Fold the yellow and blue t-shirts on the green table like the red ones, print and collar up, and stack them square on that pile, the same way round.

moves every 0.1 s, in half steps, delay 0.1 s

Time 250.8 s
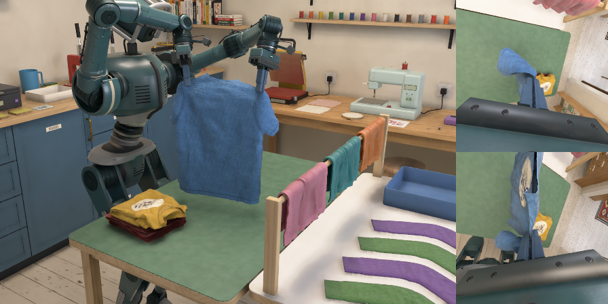C519 R467582650509591459496460409002e408516622 L525582626483594470433466434003e509553710

R494514517500514502500e523506505 L479514483497520495500
R496514518500512500500e522506503 L481516483499520496500
R496512516500512500500 L483514486499518496500
R495512511500512502500 L482510488497516495500
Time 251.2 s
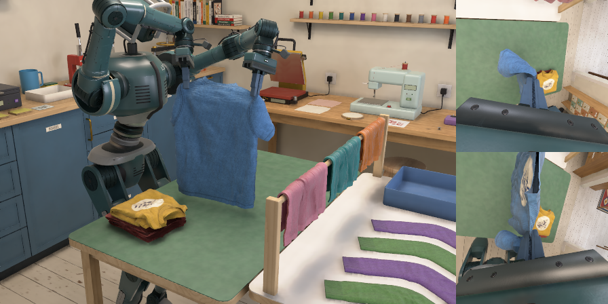C519 R466585653505591459489459409002e412516623 L521585623482594471425468443003e508554708

R498510510502510502500 L484510488497514497500
R498510510502508502500 L486508489498512498500
L492506492
R500502502500502500500
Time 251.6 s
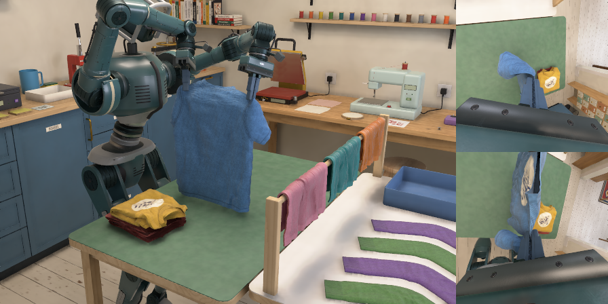C519 R466587655501591459485460410002e414517625 L518586621481594472420468449003e508555706

hold
hold
hold
hold
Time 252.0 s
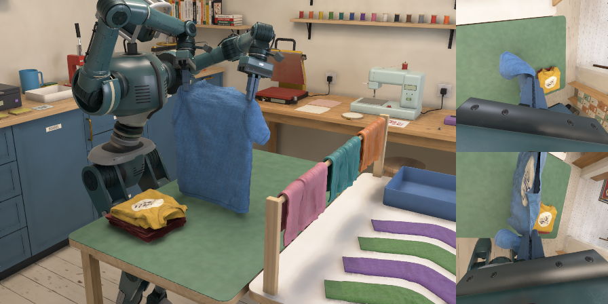C519 R466586655501591459484460410002e414517625 L518587621481594471420468449003e508555706

hold
hold
hold
hold
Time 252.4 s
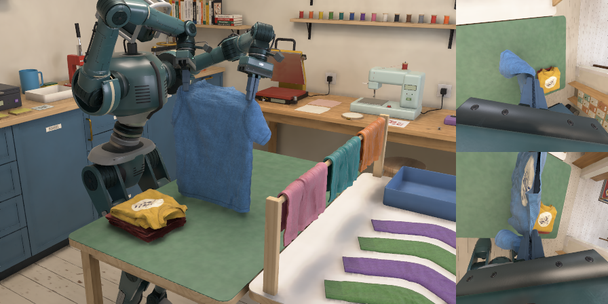C519 R466586655501591459484460410002e414517625 L518587621481594471420468449003e508555706

hold
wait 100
Re506506493
Re522520474
Re536536459
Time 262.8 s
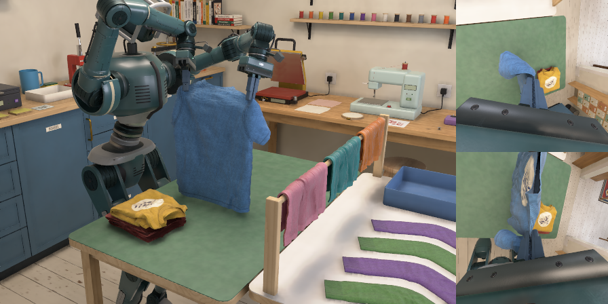C519 R466586655501591459484460410002e416518623 L518587621481594471420468449003e508555706

Re543544454
Re542548458
Re543550463
R500500500498500500500e544554467
